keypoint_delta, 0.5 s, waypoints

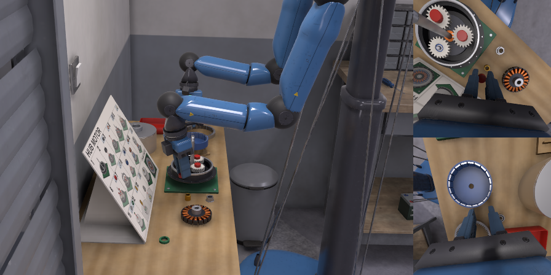R -43 752 1811, 0 98 -20, -100 -2 -10, 30. L -44 746 1423, 18 98 9, 47 -1 -88, 20. Base. Camera 838, 1 41 91, 100 -3 0

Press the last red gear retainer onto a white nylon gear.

R483534581507501511508502501 L492492604491499516513499483 B500500500
